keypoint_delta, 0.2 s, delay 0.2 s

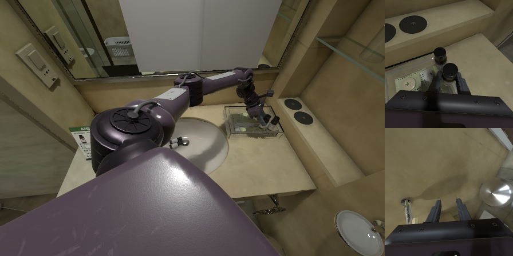R 344 608 -157, 80 58 18, -49 79 -36, 36. L 375 573 489, 61 72 -32, -46 0 -89, 32. Base. Head 57 52. Camera 1495, 0 79 61, 100 0 0

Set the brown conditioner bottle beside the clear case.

R500500500 L500509500503500507496500493 B500500500
